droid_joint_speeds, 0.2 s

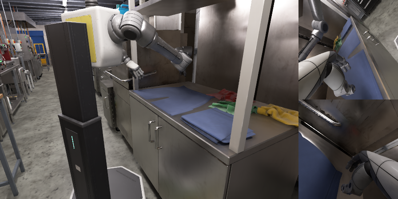R joints 52 28 -34 70 51 -62 -18, 819 -187 1000, 13 -12 -98, 68 73 0, 48, tips 13 19 134, 25 83 135, 6 83 135, -11 84 131. L joints 29 46 -50 134 49 -61 -30, 496 78 999, 42 -6 -91, 14 99 0, 48, tips 13 -19 134, 25 -83 135, 6 -83 135, -11 -84 131. Torso joints 859. Base. Camera -574 -806 1280, 77 55 -32, 58 -82 -2

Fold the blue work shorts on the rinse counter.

[0.00, -0.01, -0.01, -0.02, 0.00, 0.01, -0.01, 0.53, 0.000, 0.000, 0.000, 0.000, 0.000, 0.000, 0.000, 0.000, 0.000, 0.000, 0.000, 0.000, 0.00, 0.00, 0.00, -0.02, 0.01, 0.01, -0.02, 0.53, 0.000, 0.000, 0.000, 0.000, 0.000, 0.000, 0.000, 0.000, 0.000, 0.000, 0.000, 0.000, 0.000, 0.000, 0.000, 0.00]
